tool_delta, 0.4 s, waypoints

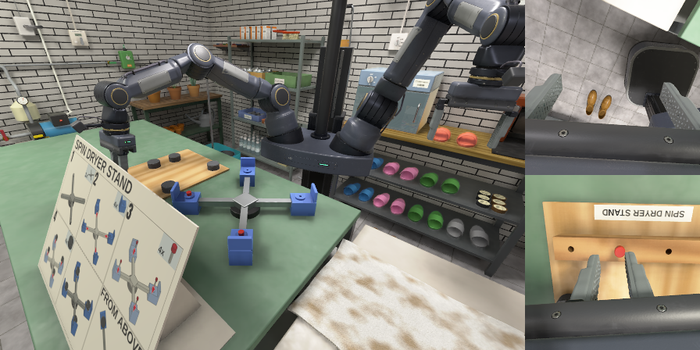R -420 343 623, -9 98 -14, -82 1 57, 27. L 473 182 527, 0 100 0, -92 0 39, 110. Base. Camera 1250, 1 48 88, 100 -2 0

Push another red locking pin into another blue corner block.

R503508502499501500500 L500500500 B500500500
